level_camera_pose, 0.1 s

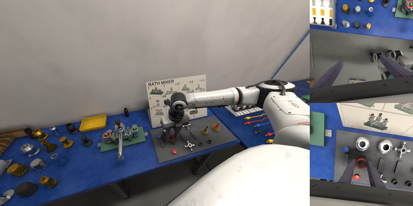R 95 524 325, 0 100 0, 96 0 27, 40. L -436 260 -47, 0 100 0, 87 0 50, 128. Base. Head -30 40. Camera 572, 0 64 77, 100 0 0
R524631331500600500596500527040 L391565238500600500587500550128 B500500500 E500500

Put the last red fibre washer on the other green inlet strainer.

R516625332500600500596500527037 E501500
